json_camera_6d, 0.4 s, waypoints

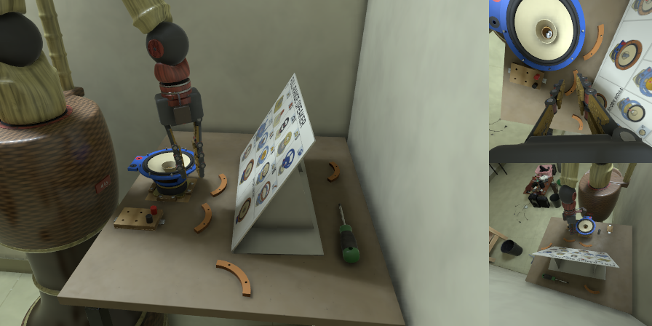R -124 11 838, 9 87 48, 95 -22 21, 25. Camera 539, -1 -87 -49
{"arm": {"position": [-0.124, 0.011, 0.838], "rotation": [-0.291, -0.437, 0.851, 0.952, -0.218, 0.214], "gripper": 0.025}}

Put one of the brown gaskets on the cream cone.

{"arm": {"position": [-0.094, 0.059, 0.819], "rotation": [0.143, -0.490, 0.860, 0.990, 0.065, -0.128], "gripper": 0.025}}
